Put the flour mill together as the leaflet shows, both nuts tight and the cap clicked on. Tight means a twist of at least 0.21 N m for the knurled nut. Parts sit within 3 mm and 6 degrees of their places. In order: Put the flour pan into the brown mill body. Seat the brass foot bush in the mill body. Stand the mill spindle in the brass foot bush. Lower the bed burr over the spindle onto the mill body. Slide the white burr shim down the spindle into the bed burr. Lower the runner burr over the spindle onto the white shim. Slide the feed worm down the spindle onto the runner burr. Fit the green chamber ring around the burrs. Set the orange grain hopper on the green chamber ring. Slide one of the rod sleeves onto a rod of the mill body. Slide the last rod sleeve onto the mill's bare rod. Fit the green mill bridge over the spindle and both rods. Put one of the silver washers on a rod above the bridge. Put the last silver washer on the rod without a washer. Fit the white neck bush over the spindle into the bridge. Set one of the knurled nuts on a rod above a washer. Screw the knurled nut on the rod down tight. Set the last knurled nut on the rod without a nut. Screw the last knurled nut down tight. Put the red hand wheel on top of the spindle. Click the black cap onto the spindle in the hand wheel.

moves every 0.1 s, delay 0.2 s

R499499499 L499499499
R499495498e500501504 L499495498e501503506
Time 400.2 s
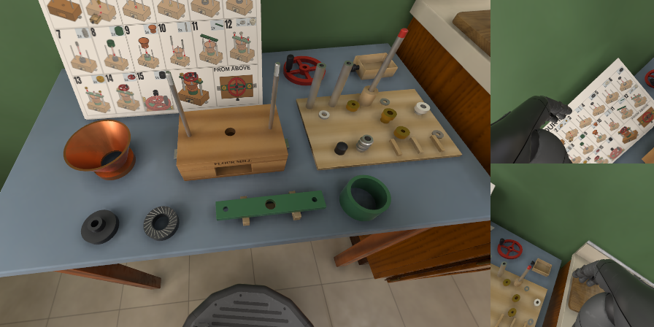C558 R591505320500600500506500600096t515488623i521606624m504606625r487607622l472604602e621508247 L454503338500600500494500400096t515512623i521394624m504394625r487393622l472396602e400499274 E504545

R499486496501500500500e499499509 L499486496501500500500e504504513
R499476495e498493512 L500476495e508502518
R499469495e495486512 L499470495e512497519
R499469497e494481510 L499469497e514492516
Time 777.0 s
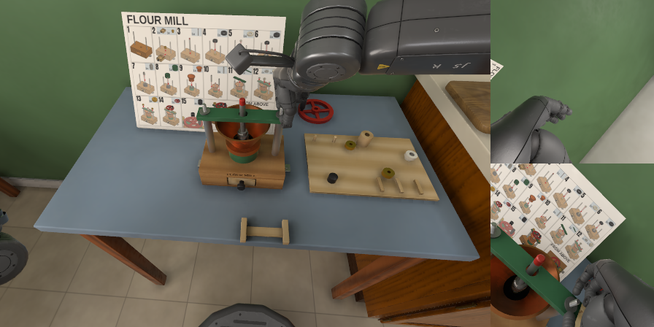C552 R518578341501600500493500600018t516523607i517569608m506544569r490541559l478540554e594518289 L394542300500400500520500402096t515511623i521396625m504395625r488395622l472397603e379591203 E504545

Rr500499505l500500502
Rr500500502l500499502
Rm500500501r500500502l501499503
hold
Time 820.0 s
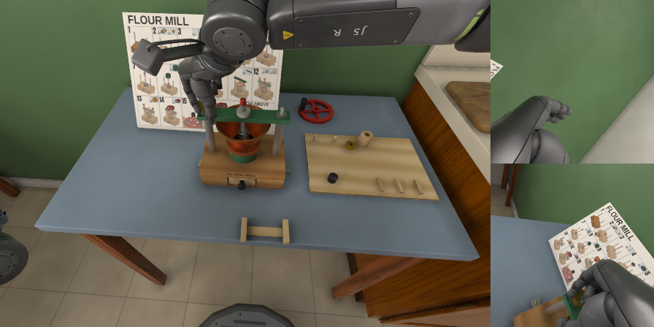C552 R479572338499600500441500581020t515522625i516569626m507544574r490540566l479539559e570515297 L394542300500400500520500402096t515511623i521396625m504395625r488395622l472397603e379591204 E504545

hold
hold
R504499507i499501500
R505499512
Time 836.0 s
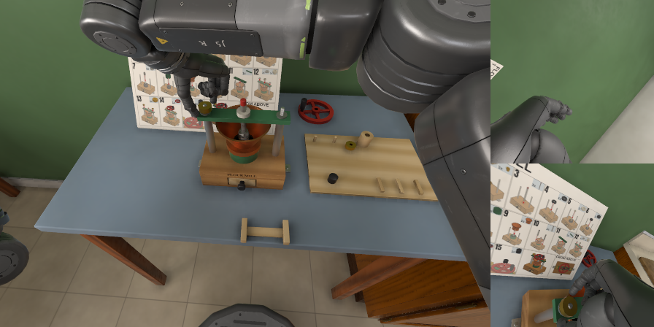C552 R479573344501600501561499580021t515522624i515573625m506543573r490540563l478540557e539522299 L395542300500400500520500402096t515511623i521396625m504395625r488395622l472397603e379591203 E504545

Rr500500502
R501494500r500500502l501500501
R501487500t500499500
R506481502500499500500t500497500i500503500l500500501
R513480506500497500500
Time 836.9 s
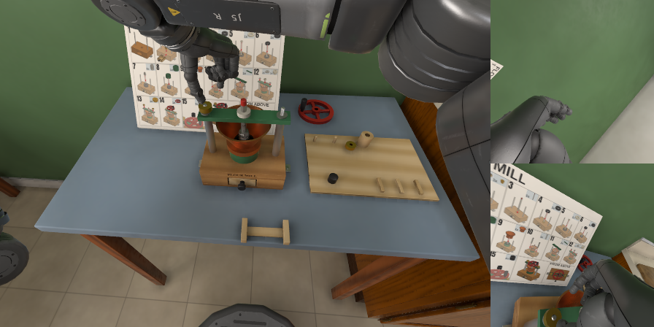C552 R487565349501600501554499584025t515519624i515575625m506543574r490540566l478539560e548518299 L395542300500400500520500402096t515511623i521396625m504395625r488395622l472397603e379591204 E504545

R553502522500486500500
R552509516500486500500
R552517509500485500500
R553524503500485500500
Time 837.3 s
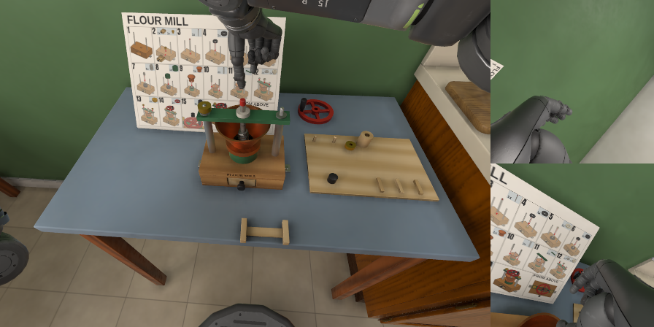C552 R503564357500600500540500592026t515518624i515575625m506543574r490540566l478539560e562518299 L395542300500400500520500402096t515511623i521396625m504395625r488395622l472397603e379591203 E504545

R553529499500485500500
R553531497500485500500
R552531497500485500500
R553531497500486500500
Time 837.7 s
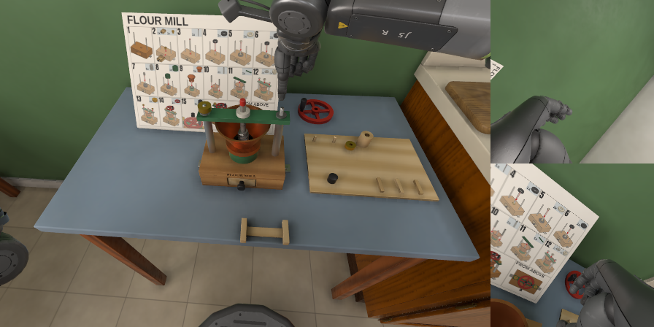C552 R525575359500600500519500598026t515518624i515575625m506543574r490540566l478539560e590526295 L394542300500400500520500402096t515511623i521396625m504395625r488395622l472397603e379591203 E504545

R553532497500486500500
R554531497500486501500
R553531497500485501500
R553531497500485500500
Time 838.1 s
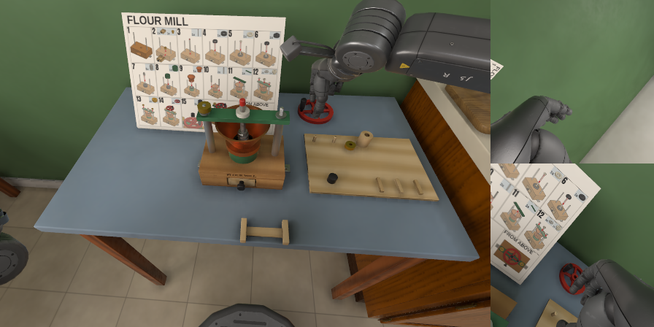C552 R542586358500600500502500600026t515518624i515575625m506543574r490540566l478539560e604533288 L394542300500400500520500402096t515511623i521396625m504395625r488395622l472397603e379591203 E504545

R552531497500486500500
R550530497500486500500
R541529498500489500500e519513477
R530529498500492500500
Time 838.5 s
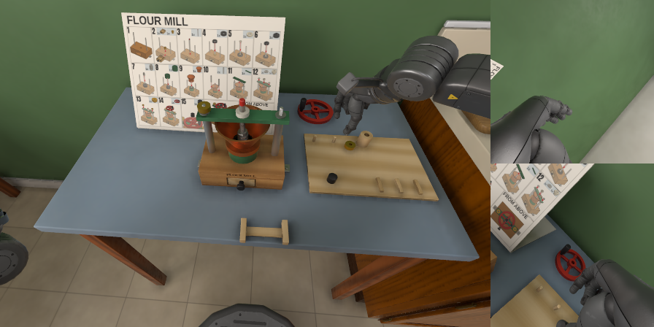C552 R563599357500600500481500598026t515518624i515575625m506543574r490540566l478539560e621544274 L394542300500400500520500402096t515511623i521396625m504395625r488395622l472397603e378591203 E504545

R516525499500495500500
R507520500
R501511500
R500505500
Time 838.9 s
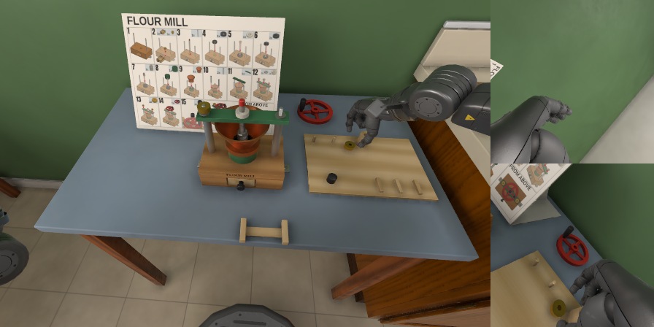C552 R572608357500600500473500596026t515518624i515575625m506543574r490540566l478539560e624547270 L394542300500400500520500402096t515511623i521396625m504395625r488395622l472397603e378591203 E504545

hold
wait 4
R499500500
hold
hold
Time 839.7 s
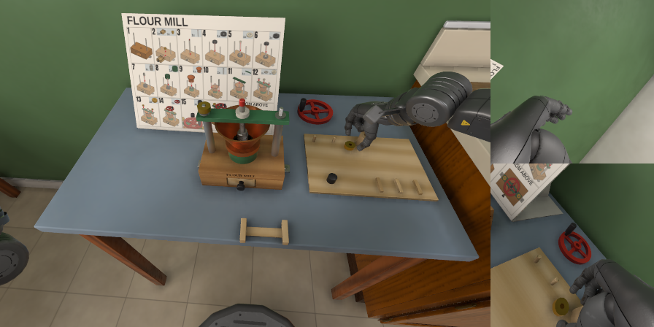C552 R572611357500600500473500596026t515518624i515575625m506543574r490540566l478539560e624548271 L394542300500400500520500402096t515511623i521396625m504395625r488395622l472397603e379591203 E504545

hold
R501505502
R501511504500499500500t500501500i500499500
R500516504
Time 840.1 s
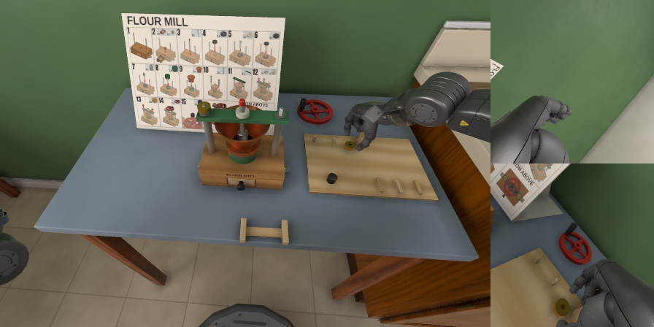C552 R571611357500600500473500596026t515518624i515575625m506543574r490540566l478539560e623548271 L394542300500400500520500402096t515511623i521396625m504395625r488395622l472397603e379591203 E504545

R500515501
R500509500
hold
hold
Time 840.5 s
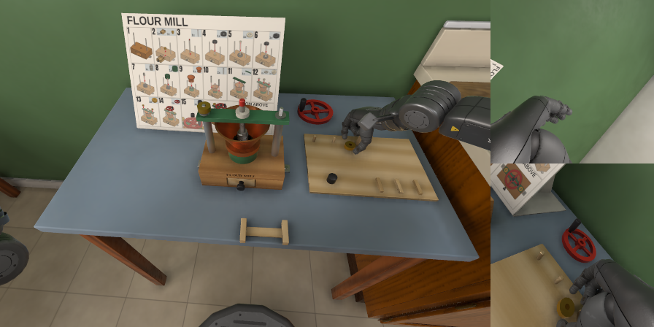C552 R571616358500600500472500596025t515519624i515575625m506543574r490540566l478539560e623550272 L394542300500400500520500402096t515511623i521396625m504395625r488395622l472397603e379591203 E504545

Rt500503500i500497500
Rt500505500i500495500
Rt500505500i500495500
Rt500504500i500495500
Rt500504500i500495500
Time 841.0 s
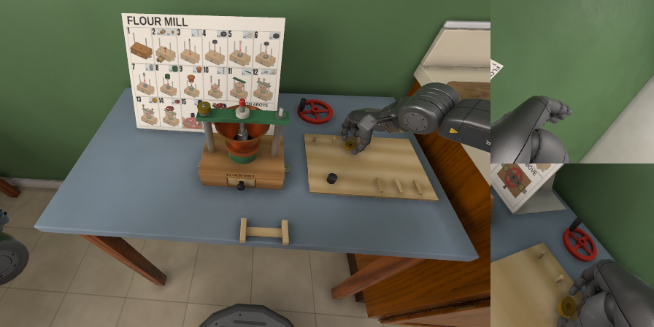C552 R571617358500600500472500596020t515523624i515572625m506543574r490540566l478539560e623551272 L394542300500400500520500402096t515511623i521396625m504395625r488395622l472397603e379591203 E504545

Rt500504500i500495500
Rt500505500i500495500
Rt500500499i500495500
Rt500504499i500495499
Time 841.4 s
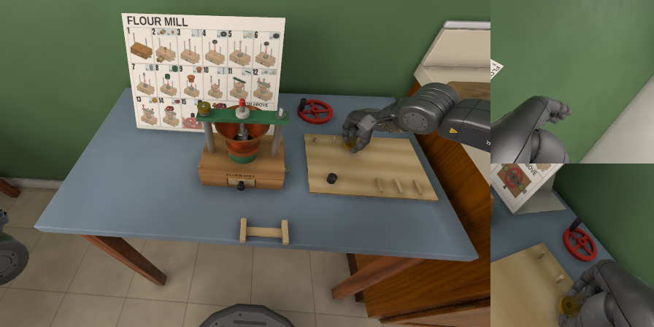C552 R571617358500600500472500596013t515527625i515566626m506543574r490540566l478539560e623551272 L394542300500400500520500402096t515511623i521396625m504395625r488395622l472397603e379591203 E504545

Rt501511497i501490497m500500497r500500498l501500498
Rt501518495i502485494r500500497
Rt502518495m500500497l501500497
Rt502518495i503484495m500500497r500500497
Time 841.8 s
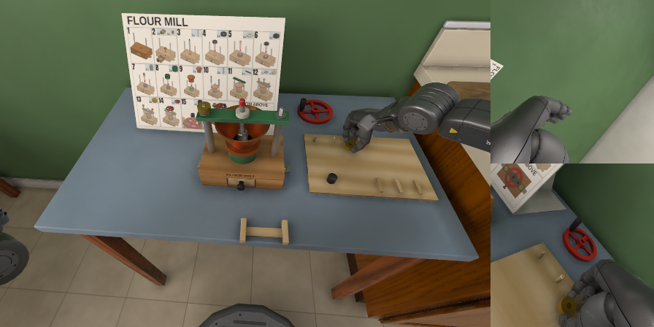C552 R571617358500600500472500596011t515527624i515564625m506543573r490540565l479539559e623551272 L394542300500400500520500402096t515511623i521396625m504395625r488395622l472397603e379591203 E504545

Rm500500497r500500497l501500497
Rm500500497r500500497
Rm500500497r500500497l500500498
Rm500500497r500500497l500500498
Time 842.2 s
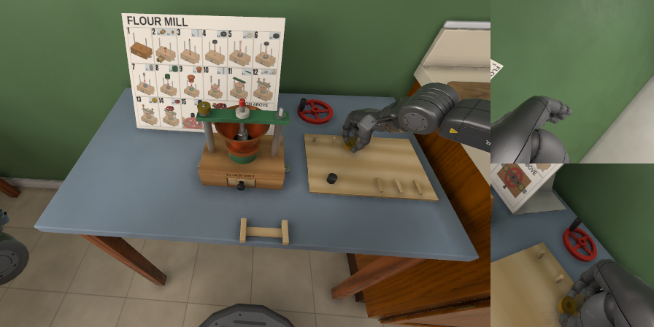C552 R571617358500600500472500596010t515528624i516564625m506543568r491540561l480539555e623551272 L394542300500400500520500402096t515511623i521396625m504395625r488395622l472397603e379591203 E504545

hold
R500496500m500500497r499501498l500501498
R500489500
R497481499
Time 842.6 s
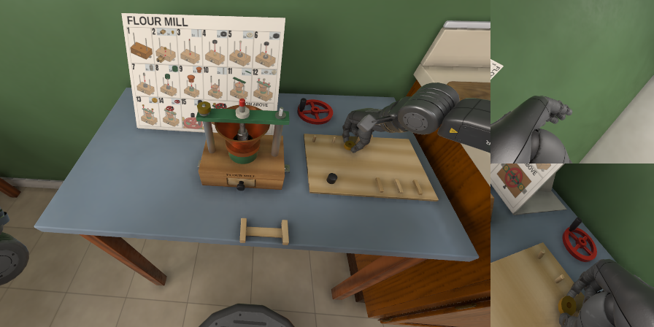C552 R571617358500600500472500596011t515528624i516564625m506543565r491540558l479540553e623551272 L394542300500400500520500402096t515511623i521396625m504395625r488395622l472397603e378591203 E504545

R492474497500499500500m500501499r500502499l500501499
R484468495500498500500
R475465493500497500500
R469464492500497500500e494482506
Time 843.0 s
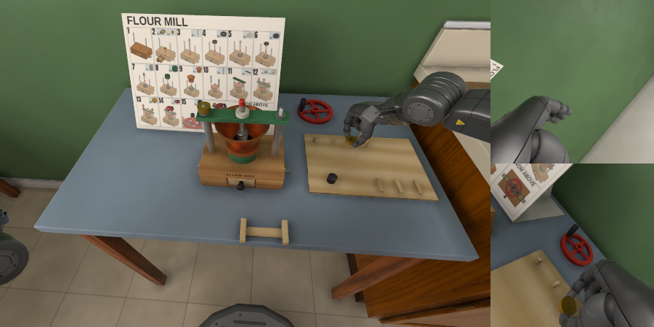C552 R570610357500600500472500596011t515528624i516564625m506544563r490542557l478541552e623549272 L394542300500400500520500402096t515511623i521396625m504395625r488395622l472397603e378591203 E504545

R466464491500496500500
R467463492500496500500
R467464491500496500500
R467464491500496500500t504517495m500501500r499501499l500501500
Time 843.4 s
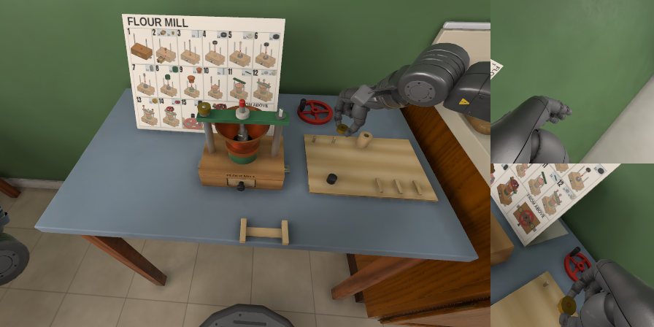C552 R557595354500600500467500594011t515528624i516564625m506544563r490542556l478541551e620542275 L394543300500400500520500402096t515511623i521396625m504395625r488395622l472397603e379591204 E504545

R467464491500496500500
R467464491499497500500
R467463491500497500500
R467464491500496500500e482478510
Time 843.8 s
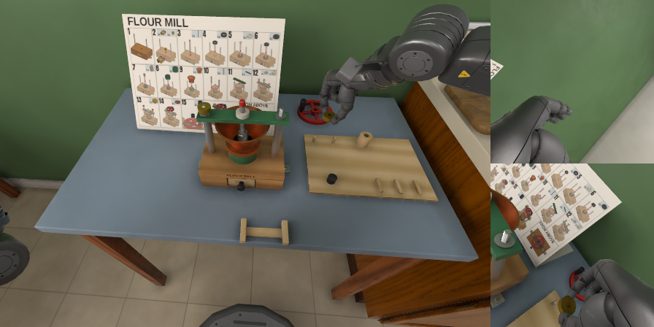C552 R544582351500600500463500593011t516528624i516564625m506545563r489543556l478542551e615535279 L394543300500400500520500402096t515511623i521396625m504395625r488395622l472397603e379591204 E504545

R467464491500496500500
R468467491499496500500
R468473490
R469484489500498501500
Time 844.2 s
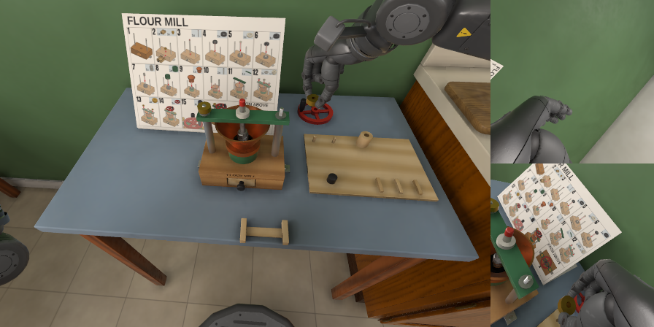C552 R532569348500600500458500591011t516528624i516564625m506545563r489543556l478542551e608527283 L394542300500400500520500402096t515511623i521396625m504395625r488395622l472397603e379591204 E504545

R471495488
R476503489
R482505491
R490504494
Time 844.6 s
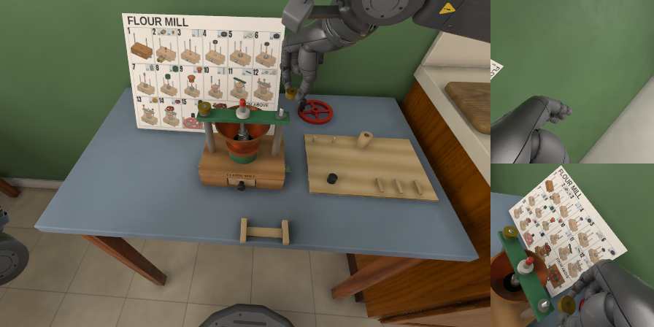C552 R520565343500600500457500590011t516528624i516564625m506545563r489543556l478542551e602524286 L394543300500400500520500402096t515511623i521396625m504395625r488395622l472397603e379591203 E504545

R496502497
hold
hold
hold
